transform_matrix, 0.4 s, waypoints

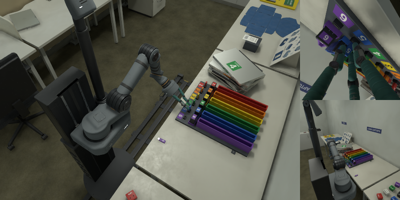R 357 497 57, 81 2 -58, -58 4 -81, 21. Base. Camera 591 -326 1192, -33 51 -79, 84 54 0
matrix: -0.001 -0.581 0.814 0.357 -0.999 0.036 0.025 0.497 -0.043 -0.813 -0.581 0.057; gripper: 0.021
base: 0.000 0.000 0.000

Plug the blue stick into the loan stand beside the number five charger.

matrix: 0.001 -0.598 0.801 0.360 -0.999 0.028 0.022 0.498 -0.036 -0.801 -0.598 0.045; gripper: 0.000
